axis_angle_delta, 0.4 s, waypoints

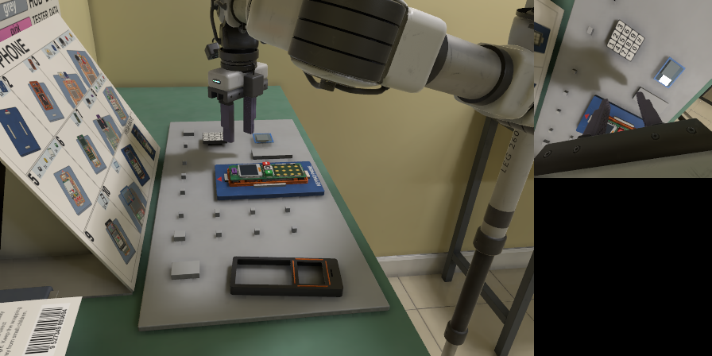R 642 -247 67, 0 0 -100, -72 -70 0, 47. Camera 702 520 381, -13 -87 -47, -99 14 3

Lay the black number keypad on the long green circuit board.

position: 3.7 -6.7 -1.3; rotation: -0.02 -0.01 1.00 38.4; gripper: 5.8
